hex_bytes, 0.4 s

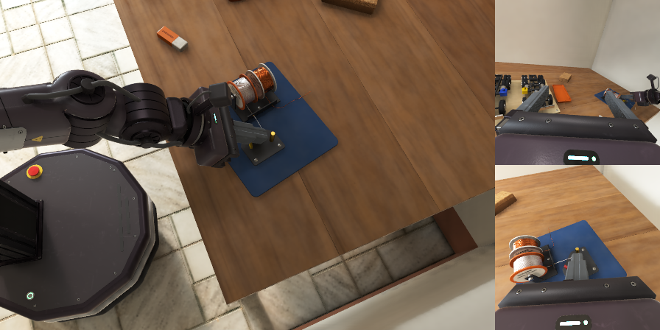R 41 570 285, 77 61 18, 22 0 -97, 0. L -193 438 638, 98 7 -16, -15 -14 -98, 110. Base. Camera 1403, 4 93 38, 100 -4 0

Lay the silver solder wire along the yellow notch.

7E18058177EC7F0816FFF800800800800800800000800800800
